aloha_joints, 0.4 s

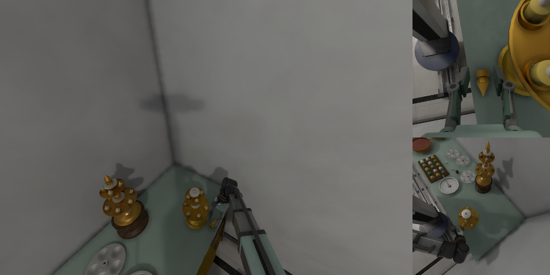R joints -37 76 83 83 28 -105 46, 389 389 68, -63 9 -77, 15 99 0, 40. Torso joints 699. Base. Camera 31 216 909, 71 43 -56, 52 -85 0
[-0.651, 1.334, 0.083, 0.083, 0.493, -1.830, 0.805, 0.42, 0.699, 0.000, 0.000, 0.000]

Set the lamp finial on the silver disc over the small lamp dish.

[-0.654, 1.296, 0.086, 0.086, 0.491, -1.795, 0.790, 0.42, 0.699, 0.000, 0.000, 0.000]
